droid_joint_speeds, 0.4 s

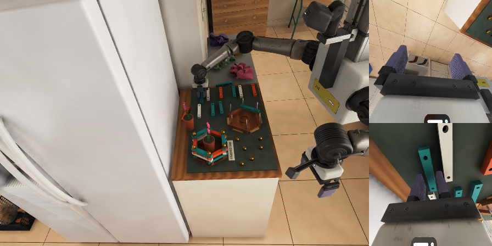R joints 94 44 -110 66 -80 75 -54, 638 -387 47, 0 0 -100, -96 27 0, 27. L joints -12 121 23 97 122 -94 18, 429 475 347, 0 0 -100, 0 -100 0, 94. Torso joints 528. Base. Camera 778 807 1036, 1 -70 -71, -98 15 -15

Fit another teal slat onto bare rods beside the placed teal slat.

[-0.07, -0.02, 0.00, -0.03, -0.01, -0.06, -0.01, 0.71, 0.00, 0.00, 0.00, 0.00, 0.00, 0.00, 0.00, 0.00, 0.000, 0.000, 0.000, 0.000]
